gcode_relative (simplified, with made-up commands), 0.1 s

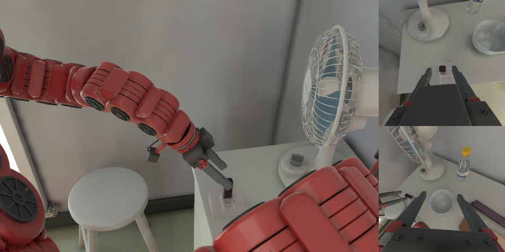R 657 -130 250, 44 52 -73, 54 -80 -25, 80. L 545 117 97, 61 -3 -80, -4 -100 0, 52. Camera 366 -443 689, 14 78 -61, 98 -18 0

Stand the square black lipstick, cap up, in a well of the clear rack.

T2 G91 G1 X-2.1 Y0.3 Z10.5 A0.0 B0.0 C0.0 S80.0
